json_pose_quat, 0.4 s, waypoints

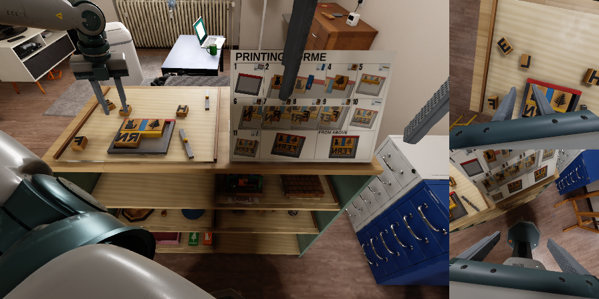R 359 43 333, 0 0 -100, 0 -100 0, 128. L 371 639 80, -6 8 -100, 81 -57 -9, 43. Base. Camera 119 48 471, 56 38 -73, 56 -83 0
{"right": {"position": [0.359, 0.043, 0.333], "rotation": [0.000, 1.000, 0.000, -0.001], "gripper": 0.128}, "left": {"position": [0.371, 0.639, 0.080], "rotation": [0.049, -0.887, -0.459, 0.008], "gripper": 0.043}, "base": [0.000, 0.000, 0.000]}

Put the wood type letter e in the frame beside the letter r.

{"right": {"rotation": [0.001, 1.000, 0.000, -0.002]}, "left": {"position": [0.408, 0.773, 0.073], "rotation": [-0.002, -0.751, -0.660, 0.002]}}
